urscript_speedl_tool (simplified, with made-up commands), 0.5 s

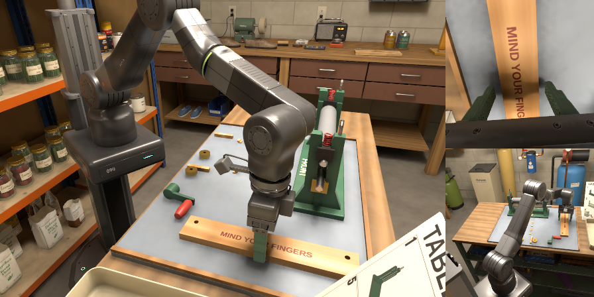R 75 428 435, -1 100 0, 33 0 94, 76. Base. Camera 468, -1 47 88, 100 1 0

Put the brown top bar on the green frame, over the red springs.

speedl(in_tool([0.000, 0.001, 0.017, 0.00, 0.00, 0.00]), a=5)
rq_move(144)
set_base([0.000, 0.000, 0.000])
